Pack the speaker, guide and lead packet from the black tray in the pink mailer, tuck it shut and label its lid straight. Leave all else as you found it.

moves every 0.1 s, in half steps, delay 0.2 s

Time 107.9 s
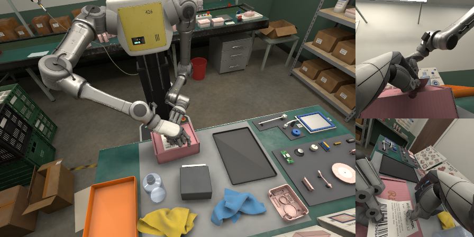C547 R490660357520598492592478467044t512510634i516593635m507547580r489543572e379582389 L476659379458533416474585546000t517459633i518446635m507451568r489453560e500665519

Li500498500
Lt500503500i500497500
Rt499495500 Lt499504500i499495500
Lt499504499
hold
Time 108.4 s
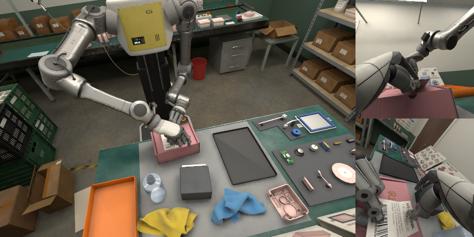C547 R490660357520598492592479467044t512510634i516593635m507547580r489543572e379582389 L476659379458533416474585546000t517462634i518443635m507451568r489453560e500665519

Rt499495500 Li500499500
hold
hold
L499498503t500499500
hold
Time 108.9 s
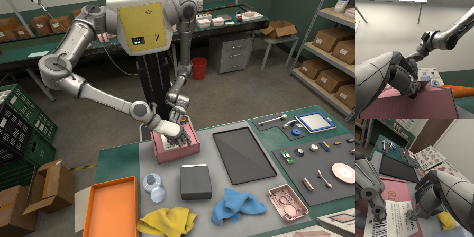C547 R490660357520598492592479467044t512509634i516593635m507547580r489543572e379582389 L476659379458533416474585546004t516465633i518440635m507451568r489453560e499665519

L499498507t500498500
L497498511
L496498514
L497496515t501497499
L497496515t501497499
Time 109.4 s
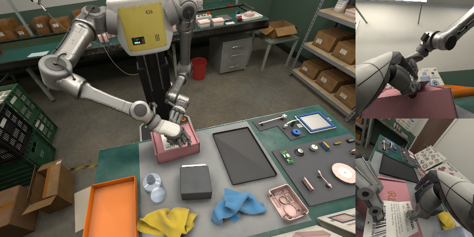C547 R490660357520598493592479467045t512509634i516593635m507547580r489543572e379581389 L476659380458533416474585546004t516466634i518440635m507451568r489453560e499665520

L495496516t501496499
Rt500497500 L495496516t501496499
L495496516t501496499
L497496515
L497496515
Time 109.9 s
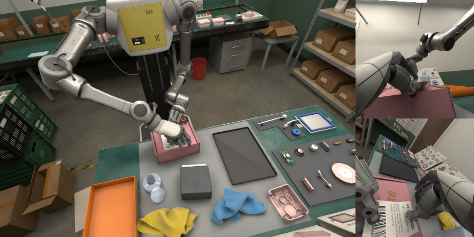C547 R490660357520598493592479466046t512508633i516593635m507547580r489543572e379581389 L475659382458533415474585546003t516464634i518440635m507451568r489453560e499664522

Rt500498500 L499498512t500500499i500498501m500500502r500501502
L500500504t499502501i499496501m500502504r500503506
L501502502i499496500m500502508r500503507
Rt500498501 L499500503m500501504r500502507
L500500504i500498500m500500502r500501505
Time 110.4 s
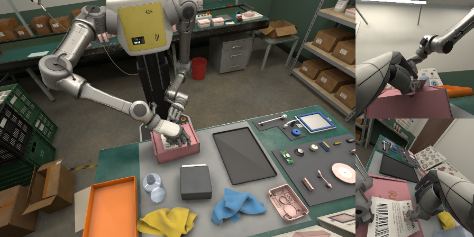C547 R490660357520598492592478467045t512509633i516593635m507547580r489543572e379582389 L474659385458533416474585546003t516464634i517437635m507453572r489456566e498664524

R500522500t500499501 L499500507m500500502r500500503
Rt500499501 L498500510
L498500510m500500502r500500501
L498498513m500500502
Rt500500501 L498498513m500500502
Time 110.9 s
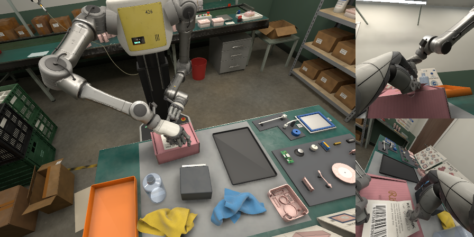C547 R490660357520598492592478466044t512509633i516593635m507547580r489543572e379582389 L474659387458533416474585546004t516464634i517435635m507453576r489457571e498664526

L498500508m500500502
Lm500500502
Lm500500502
hold
Rt500500501
hold
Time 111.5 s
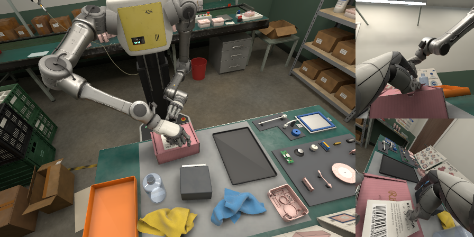C547 R490660357520598492592478466044t512509633i516593635m507547580r489543572e379582389 L473658389458533416474585546004t516464634i517435635m507453580r489457571e497663528

L504502498
Rt500501501
hold
Rt500501501
hold
Rt500501501
R501514502 L504494507t499504500i499496500
R499498507 L510484524t499507500i499493500
